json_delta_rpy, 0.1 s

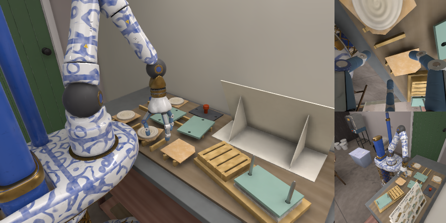R 310 -62 882, -10 -15 -98, 62 -78 6, 93, tips 0 -56 147, 47 27 147, -47 27 147. Base. Camera -169 -596 1360, 61 64 -47, 71 -71 -4

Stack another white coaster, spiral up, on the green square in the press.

{"arm": {"position": {"x": -2.4, "y": 16.6, "z": -6.7}, "rotation": {"roll": -0.9, "pitch": -0.3, "yaw": -2.3}, "grip": 0.66}}
